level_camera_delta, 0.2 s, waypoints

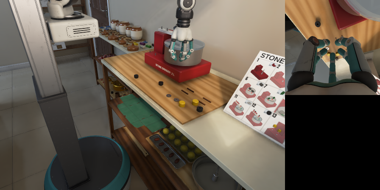R 189 318 884, -1 100 0, 71 1 -70, 34, tips 0 -25 147, 24 -8 147, 14 20 146, -14 20 147, -23 -7 146. Base. Camera 1347, 0 53 85, 100 0 0

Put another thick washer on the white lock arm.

R493534457500516500501t500500500i500500500m500500500r500500500l500500500 B500500500
